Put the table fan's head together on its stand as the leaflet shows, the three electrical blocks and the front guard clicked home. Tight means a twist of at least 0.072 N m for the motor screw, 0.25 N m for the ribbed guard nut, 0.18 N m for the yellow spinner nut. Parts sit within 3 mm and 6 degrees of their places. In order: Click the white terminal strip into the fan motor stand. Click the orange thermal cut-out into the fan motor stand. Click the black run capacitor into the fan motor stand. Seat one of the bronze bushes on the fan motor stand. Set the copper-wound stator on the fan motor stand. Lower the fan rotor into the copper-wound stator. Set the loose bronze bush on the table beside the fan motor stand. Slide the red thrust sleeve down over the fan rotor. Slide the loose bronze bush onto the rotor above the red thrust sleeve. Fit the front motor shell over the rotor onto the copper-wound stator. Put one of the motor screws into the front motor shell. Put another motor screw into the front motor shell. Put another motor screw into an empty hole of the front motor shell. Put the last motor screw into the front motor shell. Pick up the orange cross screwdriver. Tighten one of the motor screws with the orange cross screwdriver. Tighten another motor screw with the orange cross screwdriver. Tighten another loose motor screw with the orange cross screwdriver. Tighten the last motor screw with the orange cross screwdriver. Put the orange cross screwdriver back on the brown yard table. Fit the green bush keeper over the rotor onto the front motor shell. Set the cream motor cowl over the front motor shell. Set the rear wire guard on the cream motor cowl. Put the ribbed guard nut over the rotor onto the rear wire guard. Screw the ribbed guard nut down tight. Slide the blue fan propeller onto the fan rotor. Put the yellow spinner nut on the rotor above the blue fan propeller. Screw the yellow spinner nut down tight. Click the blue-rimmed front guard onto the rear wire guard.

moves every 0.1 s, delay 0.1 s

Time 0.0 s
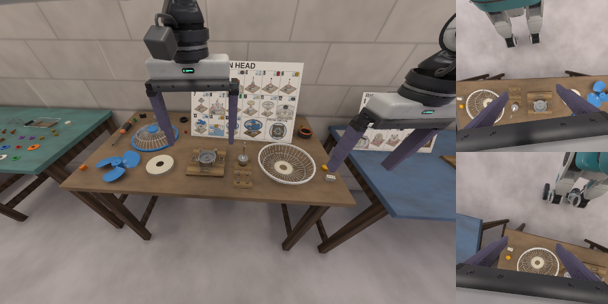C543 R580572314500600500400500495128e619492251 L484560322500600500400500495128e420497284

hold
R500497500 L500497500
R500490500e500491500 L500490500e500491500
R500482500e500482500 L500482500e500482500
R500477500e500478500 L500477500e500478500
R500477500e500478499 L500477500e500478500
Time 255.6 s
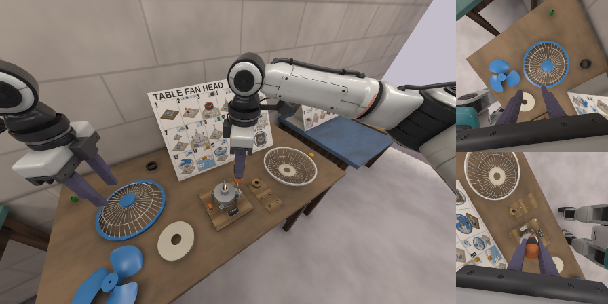C543 R509591326500600501481501402029e580533304 L423589305500600500487500599050e370528251

R500502500499554500500e500498500
R500502499500553500500
R500502499500553500500
R500502500499553500500e502497499
R500502500499553501500
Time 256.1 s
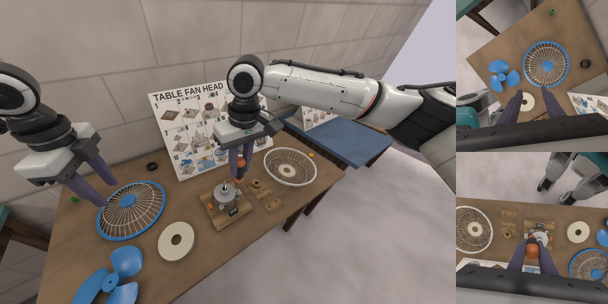C543 R509591326500600501407501462029e580533305 L423590305500600500487500599050e370528251

R500502499500553500500
R500502499500553500500
R500502499500553500500e502496499
R500502500500553501500
R500502500500553501500
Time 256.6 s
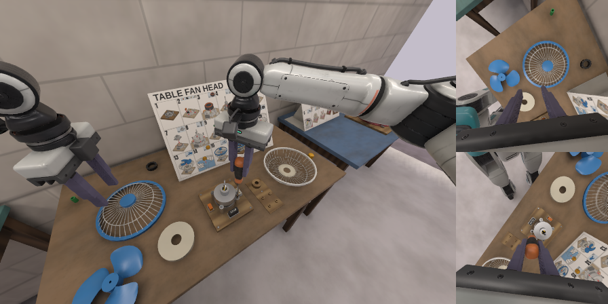C543 R509591326500600500423500564029e580531304 L423589305500600500486500599050e370528251

R500502500500553500500
R499502500500553500500e501495499
R500501500500550501500
R500498500500532501500
R500495500500508500500
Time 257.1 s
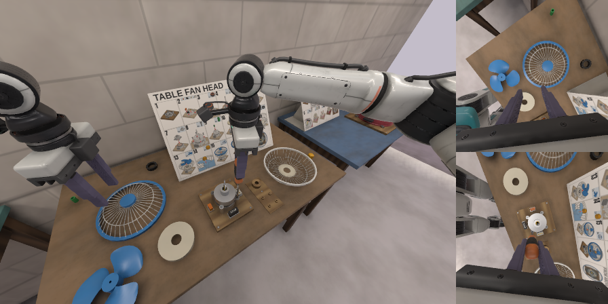C543 R509591326500600500496500600029e580529304 L423590305500600500487500599050e370528251

R499495500500480500500
R500498500500458500500
R501500500500449500500
R501500500500448500500e501502500
R500500500500448500500
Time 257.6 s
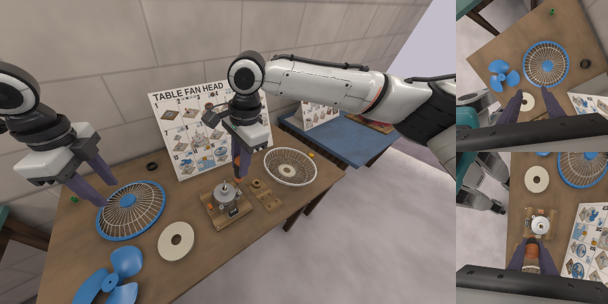C543 R509590326500600500442500582029e580530304 L423590305500600500487500599050e370528251

R500500500500448500500
R500500500500447500500
R500500501500447500500e500501500
R500500500500448499500
R500499500500448499500
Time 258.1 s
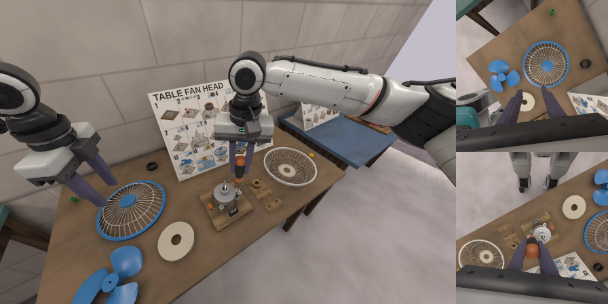C543 R509590326500600500400500497029e580532304 L423590305500600500487500599050e370528251

R500500500500447500500
R500500500500447500500
R500500500500448500500e500500500
R499500500500448500500
R499500501500448500500
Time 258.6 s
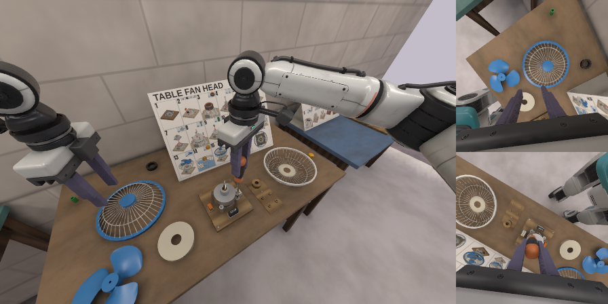C543 R509590326500600500448500415029e580533304 L423589305500600500486500599050e370528251

R500499501500447500500
R500500500500447500500e500500500
R500500500500448500500
R500499500500448500500
R500500500500447500500
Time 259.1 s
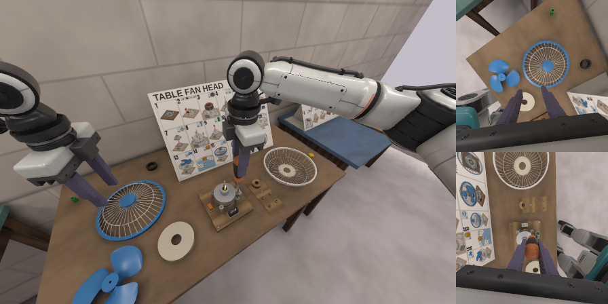C543 R509590326500600500542500409029e579534305 L423590305500600500487500599050e370528251

R499500499500447501500
R499500499500448501500e500499500
R500500500501448500500
R500500500501451500500
R500501500500469500500
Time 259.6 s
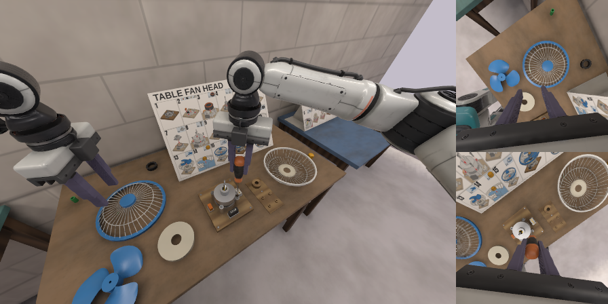C543 R508590326500600500599500485029e579535305 L423590305500600500487500599050e370528251

R500503500
R500504500
R500503500500500500500
R500502500
hold
hold
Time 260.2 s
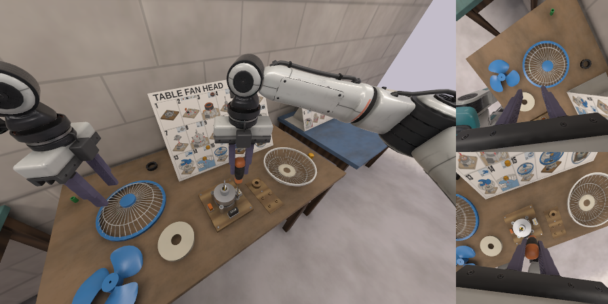C543 R508591326500600500600500503029e579536305 L423589305500600500487500599050e370528251

R500502500500522500500
R500502500500544500500e500499500
R500502500500552500500
R500502500500553500500
R500502500500553500500e500499500
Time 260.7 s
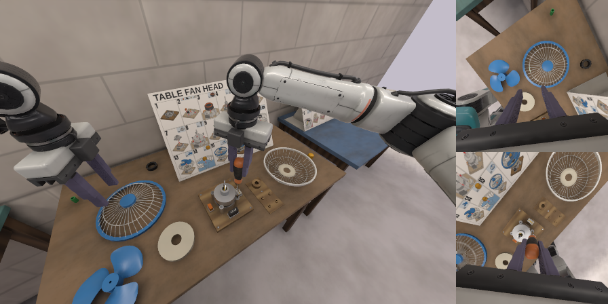C543 R508591326500600500584500446029e579536305 L423590305500600500487500599050e370528251

R500502500500553500500
R501502500500554500500e503498499
R501502500500554500500
R501502500500553500500
R500502500500553500500e500498500
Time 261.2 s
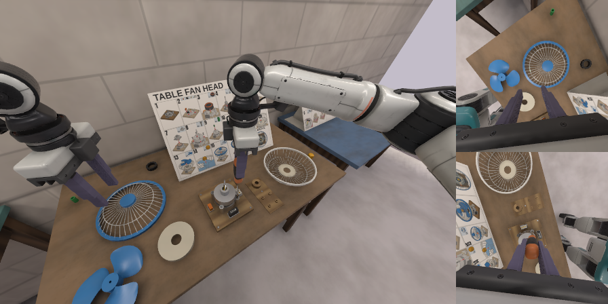C543 R509591326500600500491500400029e580535305 L423589305500600500486500599050e370528251

R501502500500553500500
R501502500500553500500
R501502500500553500500e502496499
R500502500499553500500
R500502500499553500500
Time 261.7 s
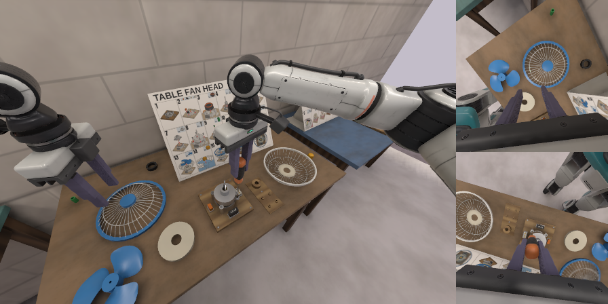C543 R509591326500600500417500444029e580534305 L423590305500600500486500599050e370528251

R500502499500553500500
R500502499500553500500
R500502499500553500500e502496499
R500502499500553501500
R500502500500553501500
